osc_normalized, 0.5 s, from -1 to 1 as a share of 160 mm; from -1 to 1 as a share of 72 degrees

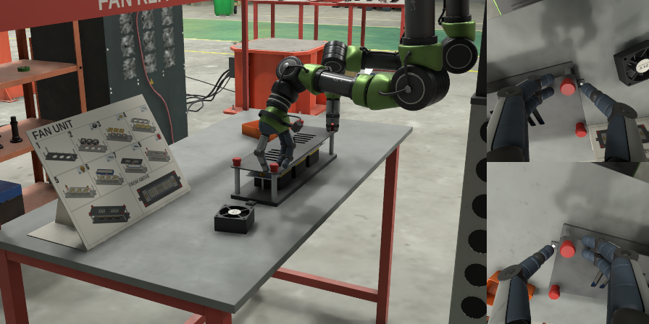R 391 -210 113, 0 0 -100, -34 94 0, 42, tips 0 -30 145, 12 29 147, -12 29 147. L 393 220 113, 0 0 -100, 34 94 0, 41, tips 0 30 146, 12 -28 147, -12 -28 147. Base. Camera -259 1625 647, 44 -84 -32, -89 -46 -1

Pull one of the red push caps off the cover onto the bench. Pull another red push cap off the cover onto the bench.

[0.000, 0.000, 0.000, 0.000, 0.000, 0.000, 0.78, 0.000, 0.104, -0.020, 0.000, -0.090, -0.015, 0.000, -0.090, -0.015, 0.000, 0.000, 0.000, 0.000, 0.000, 0.000, 0.82, 0.000, -0.111, -0.026, 0.000, 0.086, -0.015, 0.000, 0.086, -0.015, 0.000, 0.000, 0.000]
